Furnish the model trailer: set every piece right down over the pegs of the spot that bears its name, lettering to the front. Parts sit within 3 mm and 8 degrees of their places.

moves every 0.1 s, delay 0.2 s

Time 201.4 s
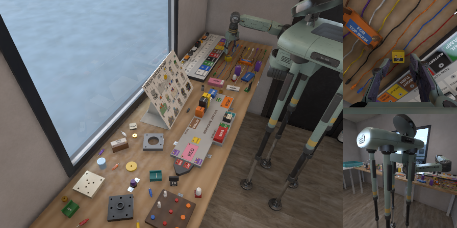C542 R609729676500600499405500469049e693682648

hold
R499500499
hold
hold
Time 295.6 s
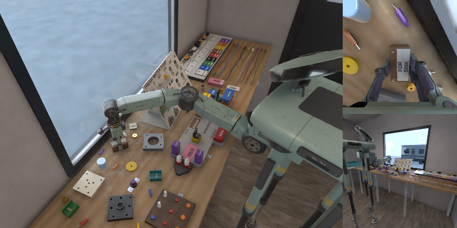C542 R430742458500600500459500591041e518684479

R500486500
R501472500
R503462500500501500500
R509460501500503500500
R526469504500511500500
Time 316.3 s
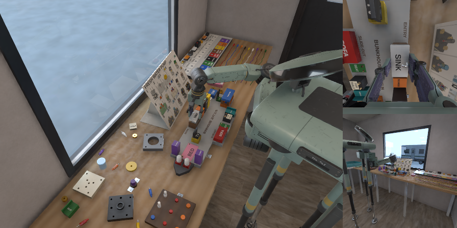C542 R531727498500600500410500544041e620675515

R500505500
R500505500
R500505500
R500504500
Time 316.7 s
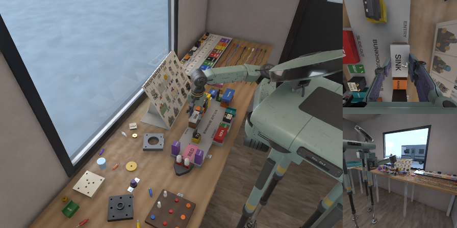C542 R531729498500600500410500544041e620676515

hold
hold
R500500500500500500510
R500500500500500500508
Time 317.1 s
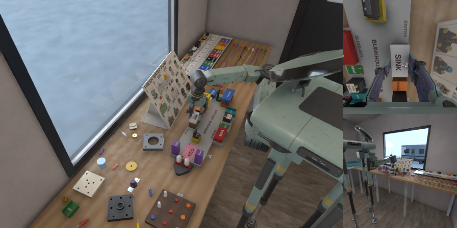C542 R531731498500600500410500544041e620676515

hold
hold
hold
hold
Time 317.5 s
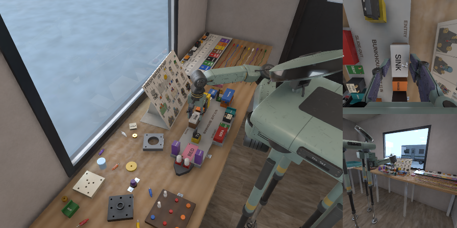C542 R531731498500600500410500544049e620676515

R500488500
R500474501
R503466507500501500500
R507464516500504500518
R514473532500510500500
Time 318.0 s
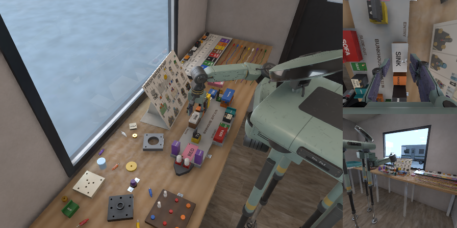C542 R531723499500600500410500545049e620674514

R520484548500515500500e519494490
R523494557500520499500
R524500558500524499500
R524504557501527500500
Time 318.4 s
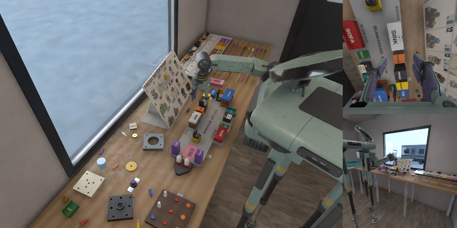C542 R538713515499600500419500559067e625670511

R525505559501529500500
R525506559501530500500
R524506558501530500500
R524506558501530500500
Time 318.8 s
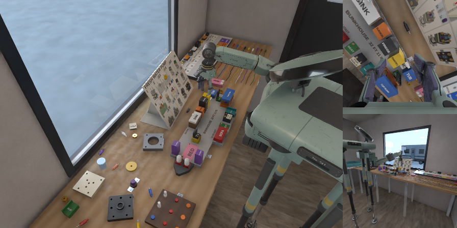C542 R548714540500600499450501586067e631671509

R524506558501530499500
R524507559501530499500
R525507560501529500500
R524510558501525500500
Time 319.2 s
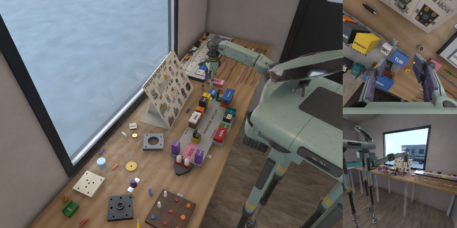C542 R558717565500600499492501600067e629672510

R523513556502522499500
R520520550502518499500
R517525543502513499500
R510528528501508500500
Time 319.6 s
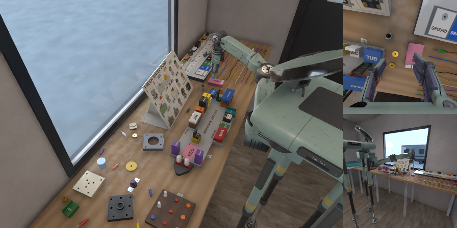C542 R568721590500600499528501596067e619675515

R504525513
R501515505
hold
R499500500501500499500
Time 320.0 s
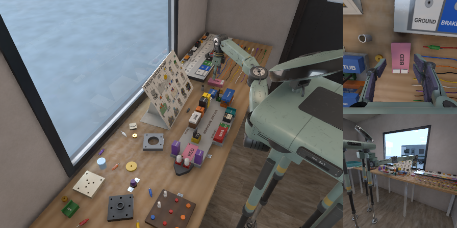C542 R572732600499600499538501593067e611682519

hold
hold
R500513500
R499526500500501500500
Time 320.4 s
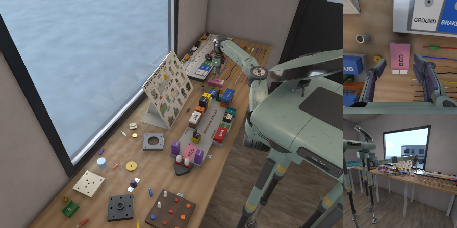C542 R572732600500600500538500593067e611682519

R499530501
R500524501
R501514500
hold
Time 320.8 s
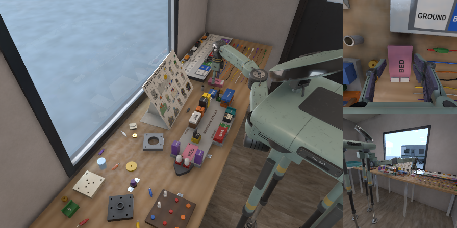C542 R572742600500600500538500592067e612686519

hold
R500499500500500501482
hold
R500500500500500500500
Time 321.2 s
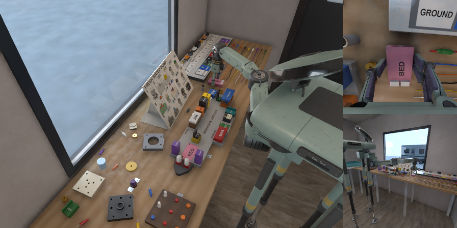C542 R572744600500600500538500592067e613688519

hold
hold
hold
hold
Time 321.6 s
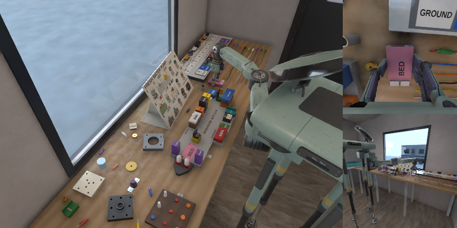C542 R572744600500600500538500592058e613688519

hold
R500488500
R500475500
R499463498500501500500
R498457493500503500500
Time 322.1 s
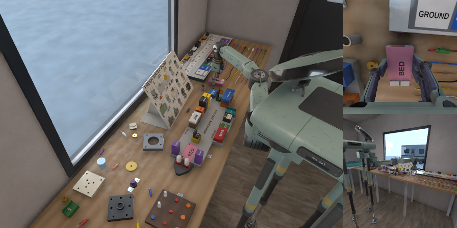C542 R572741600500600500538500592057e613687519

R495461478500509500500
R492470462500517500500
R490476450499526500500
R488479443499533500500
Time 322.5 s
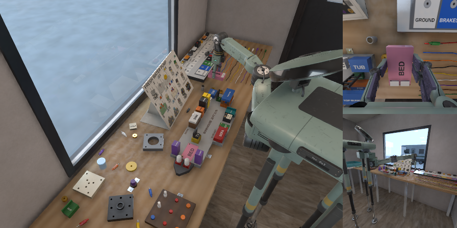C542 R571725594500600501547499588057e614679517

R487482441499537500500
R488485441498538501500
R488488444498534501500e521485482
R489491449499528500500e517494487
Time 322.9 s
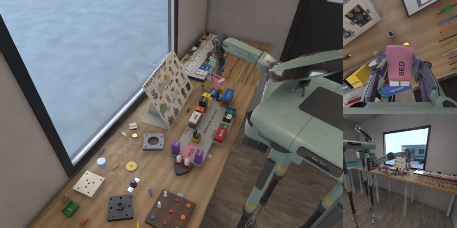C542 R566716569501600502583499555057e629669508

R491496461499519500500
R494501473499511500500
R497502487498505501500
R499501495499502501500
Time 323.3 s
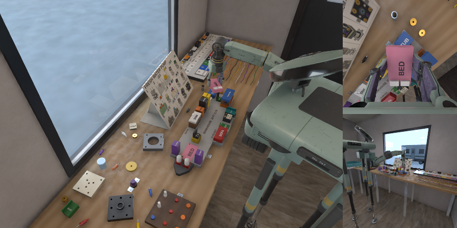C542 R562713550501600501597499523057e637664502

hold
hold
hold
Re500510505
Re501520510
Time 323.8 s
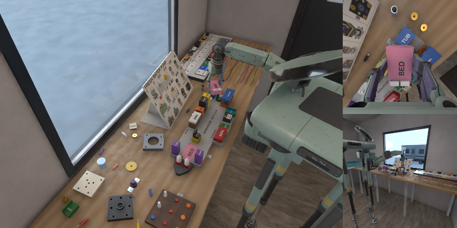C542 R562713548500600500598500519057e638663501

Re501522510
hold
R500500500
hold
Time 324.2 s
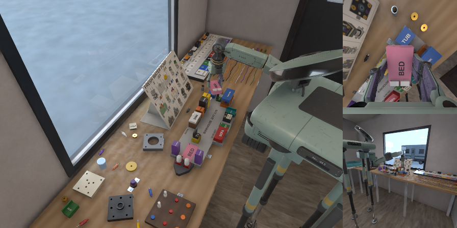C542 R562713548500600500598500520057e639670504

hold
B500501500
B498505500
B496511500
B494516500
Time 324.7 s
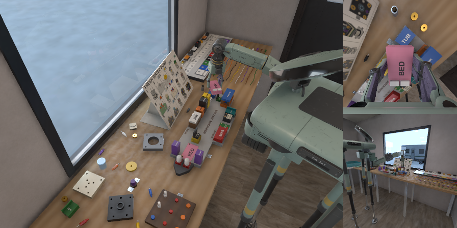C542 R561714548500600500598500520057e639671504

B493521500
B491526500
B489531500
B488534501
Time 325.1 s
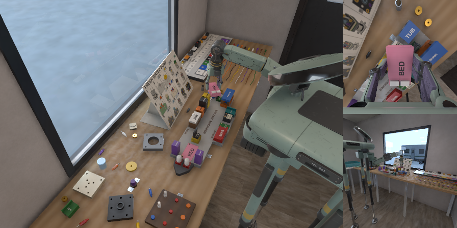C542 R558714542500600500598500520057e636671498

B487537501
B486540500
B486542500
B485543500
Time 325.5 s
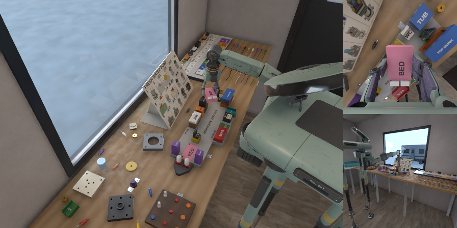C542 R551714528500600500598500520057e629671484

B485542500
B485541500
B486540500
B487538501
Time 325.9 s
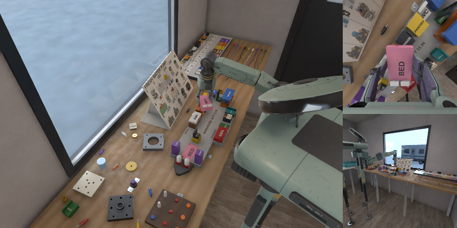C542 R542714511500600500598500520057e620671467

B488536500
B489532500
B490528500
B492524501
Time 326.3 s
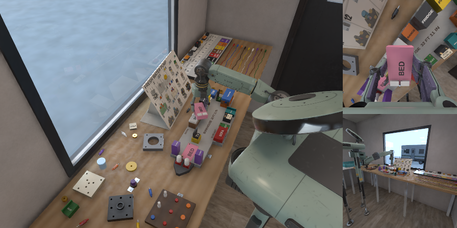C542 R534713495500600500598500520057e612671451

B494518500
B495514500
B497508500
hold
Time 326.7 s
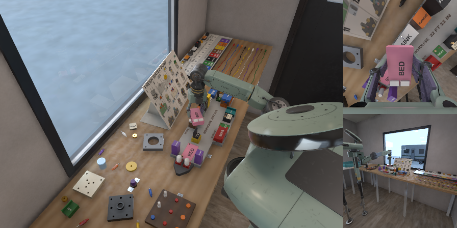C542 R529713484500600500598500520057e606671441

hold
hold
hold
hold
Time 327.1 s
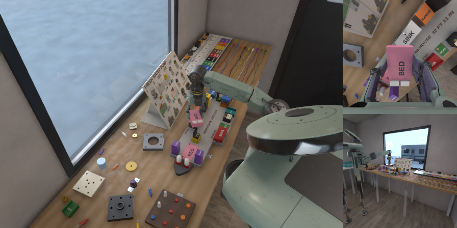C542 R528714483500600500598500520057e605671439

hold
R492493493500503500500
R483484484500508500500
R477473472500516500500
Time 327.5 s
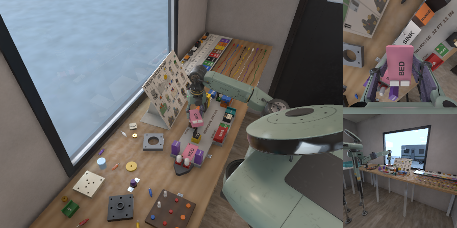C542 R528713483500600500598500519057e605671439

R478468464500523500500e489480496
R485467456500530500500e496486495
R494475452499532500500e503494495
R504500458499526500500e514503493
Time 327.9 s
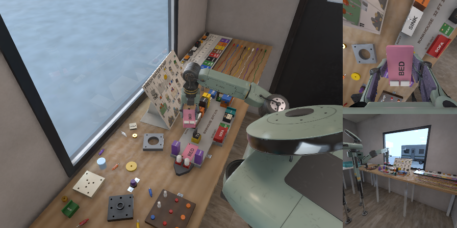C542 R519702469500600501600500492057e601663438

R510527466499518500500e521510492
R510548477499511500500e522517495
R508559486499506500500
R504560493
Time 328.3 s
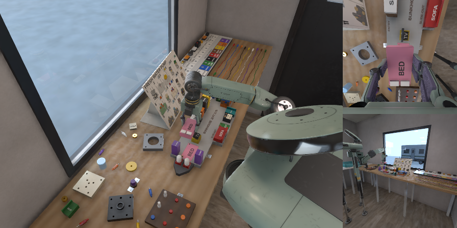C542 R521705453500600501591501458057e606663435

R502556497
R501542499
R501528499
R500514500
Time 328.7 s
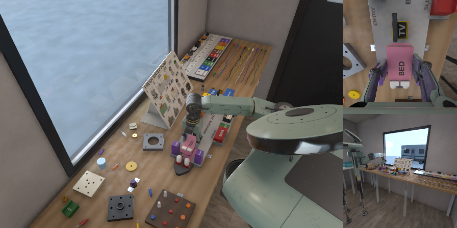C542 R523730450500600500590500455057e611672436

R500505500
hold
hold
hold
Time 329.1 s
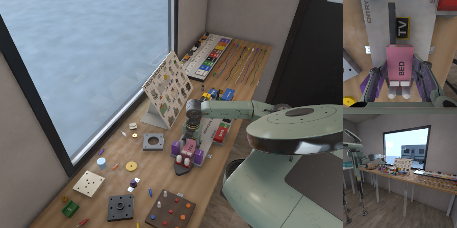C542 R523736450500600500590500456057e612676437

hold
R500501500
R500502500
R499504500
R499505500
R500505500
R501505500
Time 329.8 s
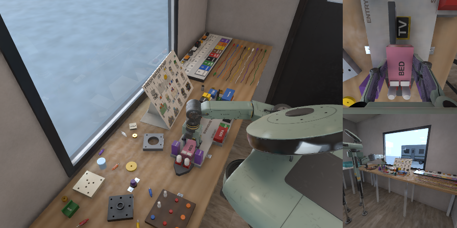C542 R522737450500600500590500456057e612676437

R500504500
hold
hold
R500500500500501500510
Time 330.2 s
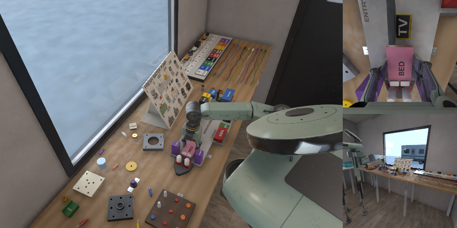C542 R523739450500600500590500456057e612677437

R500500500500501500508
hold
hold
hold
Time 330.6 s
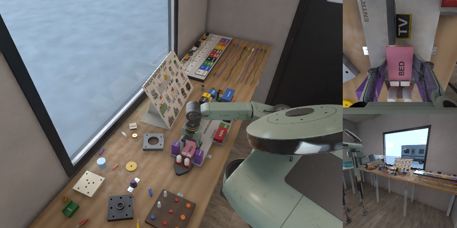C542 R522739450500600500589500455065e612677437

hold
R500486500
R500471500e500491497
R500458500
R497454499500499500500
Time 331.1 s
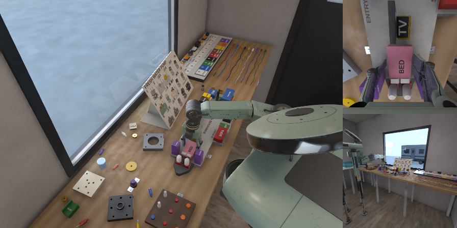C542 R522735450500600500589500455065e612676437

R484462491500496500500
R468474482499493500500
R455487474499490500500
R446494469500487500500e447498527
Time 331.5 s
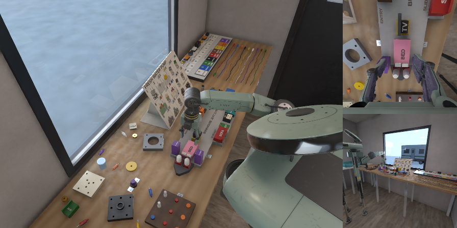C542 R518718447500600501591501458065e609668436

R443500466500483500500e439509531
R443503467500482500500e437506524
R443504468500481501500e436500515
R442504467500479501500e435499509
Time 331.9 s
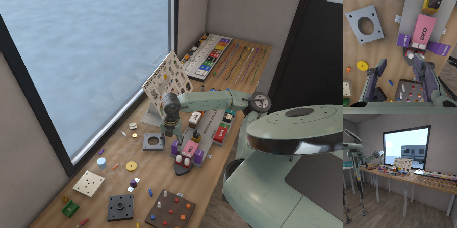C542 R495716434501600500598499479065e587666446

R443504467500478501500e435502505
R444504468500477501500
R444504468500476501500
R443504467500476501500
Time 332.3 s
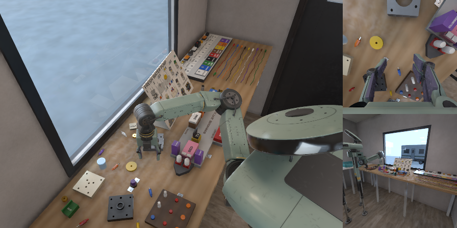C542 R470717419500600500599500510065e558666450

R443504468500477501500
R442504468500477501500
R441504467500477501500
R442505467500477501500
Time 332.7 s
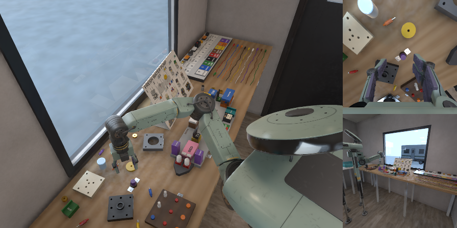C542 R446719404501600500590499544065e530668445

R443505468500479501500
R442505468500480501500
R441506468500481501500
R442508469500483502500
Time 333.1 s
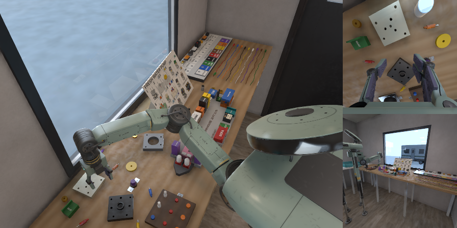C542 R422720389501600500571499570065e504671431

R446512472500486502500
R451517474500489502500
R468521483500494501500
R484521493501497501500
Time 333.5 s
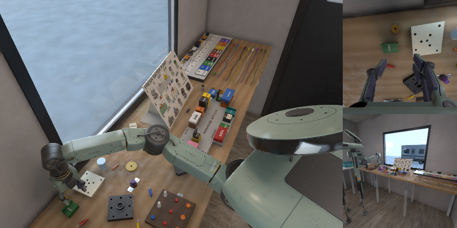C542 R398724375501600499552500585065e483677408

R493514500
hold
R500500502500500501500
hold
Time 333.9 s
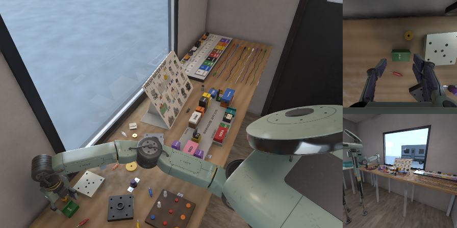C542 R391731371501600500548500587065e477682396

R500500501
R500503500
R501514501
R502525502
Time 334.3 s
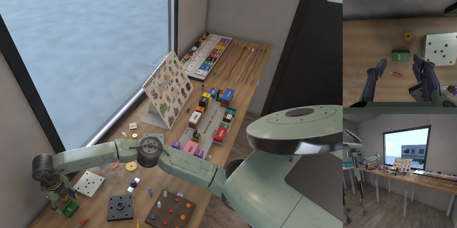C542 R391731372500600500548500588065e477682397

R501529502
R500526500
R500516500
hold
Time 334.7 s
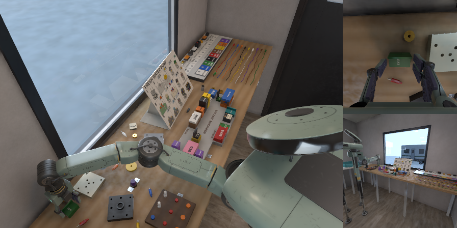C542 R392742372500600500548500588065e477686400

hold
R500500500500501500482
hold
R500500500500500500500
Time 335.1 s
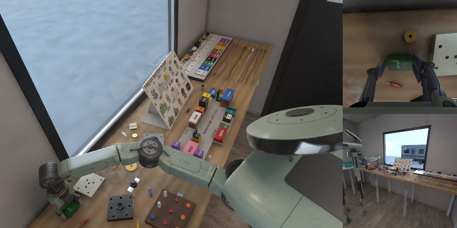C542 R392744372500600500549500587065e477688401

hold
hold
hold
hold
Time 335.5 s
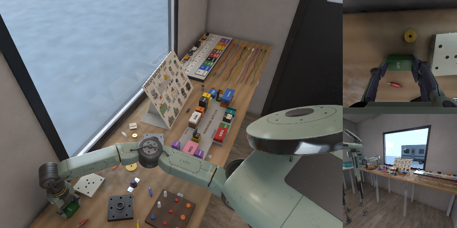C542 R392744372500600500549500587055e477688401

R500500500500500500490
hold
hold
hold
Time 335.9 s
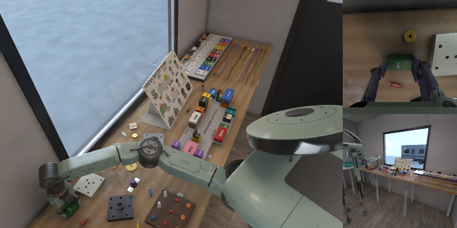C542 R392744372500600500549500587055e477688401

hold
R500487500
R500472500
R503459502
R509455505500499500500
R523460515500496500500
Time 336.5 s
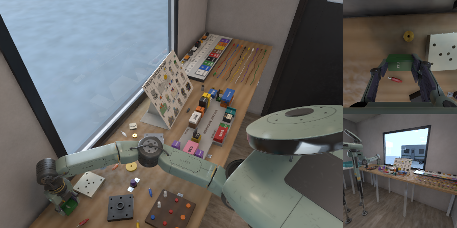C542 R392736372500600500549500587055e478685400

R538472525500494500500
R549483533499492499500
R554491535499490499500
R556496535499488499500
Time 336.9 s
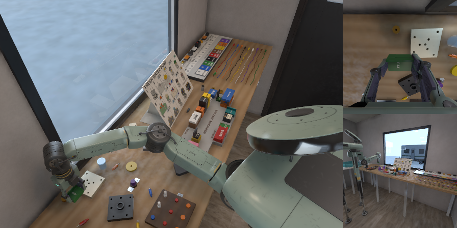C542 R403721380499600501543500590055e485676410

R556498536500487498500
R555499535500487498500
R555500536500486499500
R556500536499485499500
